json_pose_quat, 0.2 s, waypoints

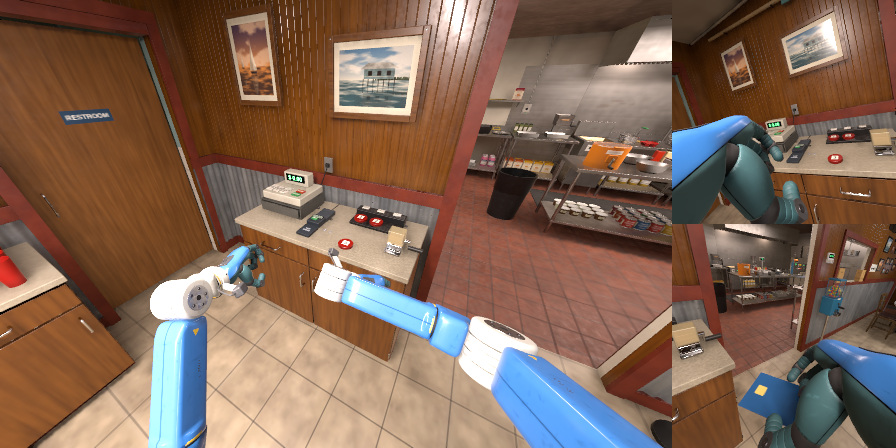R 633 -99 1143, 57 0 -82, 1 -100 0, 31, tips 16 16 108, 16 78 108, 7 45 62. L 596 192 1252, 46 -45 -77, -89 -19 -42, 18, tips 17 -24 106, 17 -70 107, 6 -44 74. Base. Head 0 31. Camera 142 -1 1673, 85 0 -52, 0 -100 0
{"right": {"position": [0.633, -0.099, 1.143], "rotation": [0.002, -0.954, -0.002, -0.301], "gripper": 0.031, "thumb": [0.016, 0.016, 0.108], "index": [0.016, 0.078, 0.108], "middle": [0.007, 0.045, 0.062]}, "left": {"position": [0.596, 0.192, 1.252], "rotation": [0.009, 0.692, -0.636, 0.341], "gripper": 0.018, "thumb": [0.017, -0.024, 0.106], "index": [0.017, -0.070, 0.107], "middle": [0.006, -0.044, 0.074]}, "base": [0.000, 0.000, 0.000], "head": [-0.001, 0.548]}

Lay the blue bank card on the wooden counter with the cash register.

{"right": {"position": [0.634, -0.098, 1.143], "rotation": [0.001, -0.955, -0.002, -0.297], "gripper": 0.015, "thumb": [0.016, 0.020, 0.107], "index": [0.016, 0.074, 0.108], "middle": [0.007, 0.044, 0.063]}, "left": {"position": [0.597, 0.193, 1.251], "rotation": [0.010, 0.692, -0.636, 0.342], "thumb": [0.017, -0.023, 0.106], "middle": [0.006, -0.044, 0.073]}, "base": [0.105, 0.043, -0.065], "head": [0.006, 0.549]}
